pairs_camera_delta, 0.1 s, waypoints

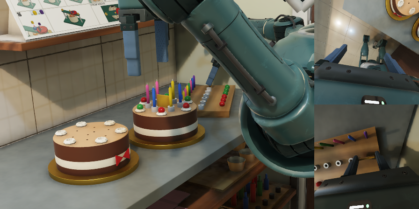R 195 -89 1697, -34 88 33, 21 -27 94, 50. L -14 -74 796, 6 96 27, 38 -27 88, 110. Base. Camera 427, -6 -96 -27

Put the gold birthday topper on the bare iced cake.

R: position x=-1 y=+1 z=+0 rotation rx=+0.8 ry=+0.2 rz=+0.4 grip=-1 | L: position x=+0 y=+0 z=+0 | base forward=+0 left=+0 turn_left=+0.0
